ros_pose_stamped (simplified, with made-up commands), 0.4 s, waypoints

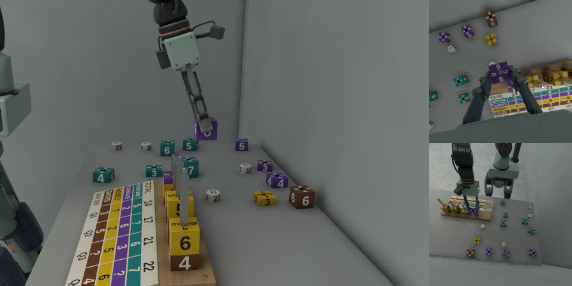R 501 -186 1015, 32 -1 -95, -6 -100 -1, 43. Base. Camera 308 -993 1197, 25 93 -27, 97 -25 4
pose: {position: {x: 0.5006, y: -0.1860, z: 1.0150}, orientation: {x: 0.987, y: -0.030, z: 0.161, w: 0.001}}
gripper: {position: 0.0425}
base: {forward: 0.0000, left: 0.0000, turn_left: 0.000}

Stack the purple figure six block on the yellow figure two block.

pose: {position: {x: 0.4265, y: -0.2794, z: 1.0222}, orientation: {x: 0.986, y: -0.044, z: 0.158, w: 0.006}}
gripper: {position: 0.0318}
base: {forward: 0.0000, left: -0.0001, turn_left: 0.000}
